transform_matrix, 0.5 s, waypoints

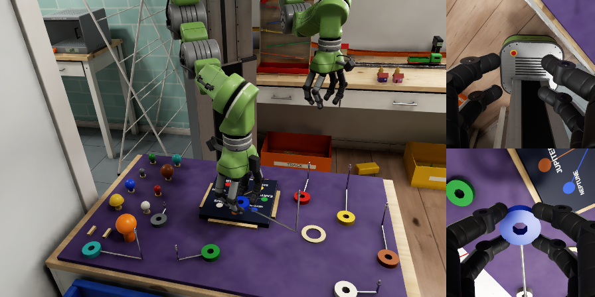R 544 -297 893, 2 0 -100, -34 94 -1, 22, tips 19 -19 146, 18 19 145, -18 19 146, -18 -20 146. L 379 84 987, 0 0 -100, 0 -100 0, 38, tips 18 27 147, 18 -27 147, -18 -27 147, -18 27 147. Base. Camera 1082 -593 1408, -77 37 -52, 47 88 -6
right matrix: -0.941 -0.337 0.016 0.544 -0.338 0.941 -0.002 -0.297 -0.015 -0.007 -1.000 0.893; gripper: 0.022; thumb: 0.019 -0.019 0.146; index: 0.018 0.019 0.145; middle: -0.018 0.019 0.146; ring: -0.018 -0.020 0.146
left matrix: 1.000 0.000 -0.003 0.379 0.000 -1.000 0.001 0.084 -0.003 -0.001 -1.000 0.987; gripper: 0.038; thumb: 0.018 0.027 0.147; index: 0.018 -0.027 0.147; middle: -0.018 -0.027 0.147; ring: -0.018 0.027 0.147
base: 0.000 0.000 0.000

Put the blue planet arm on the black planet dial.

right matrix: -0.998 -0.068 0.001 0.456 -0.068 0.998 0.004 -0.248 -0.001 0.004 -1.000 0.949; gripper: 0.008; thumb: 0.019 -0.014 0.144; index: 0.018 0.009 0.143; middle: -0.018 0.008 0.142; ring: -0.018 -0.009 0.142
left matrix: 1.000 0.000 0.000 0.380 0.000 -1.000 0.001 0.083 0.000 -0.001 -1.000 0.987; gripper: 0.039
